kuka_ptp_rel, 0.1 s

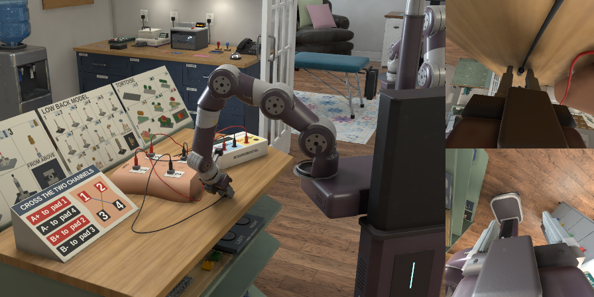R joints 8 3 -1 124 0 54 -8, 344 -228 1054, 0 0 -100, 0 -100 0, 94. L joints 62 50 10 110 60 46 12, 326 395 818, 44 -50 -74, 76 65 1, 29. Torso joints 671. Base. Camera -1280 808 1600, 91 -23 -35, -24 -97 0

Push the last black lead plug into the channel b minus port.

R: PTP_REL {A1 -0.06, A2 0.08, A3 0.00, A4 -0.08, A5 -0.02, A6 0.03, A7 0.07}
L: PTP_REL {A1 -0.01, A2 0.11, A3 -0.05, A4 -0.14, A5 -0.14, A6 0.12, A7 0.17}
L: GRIP(0.4)
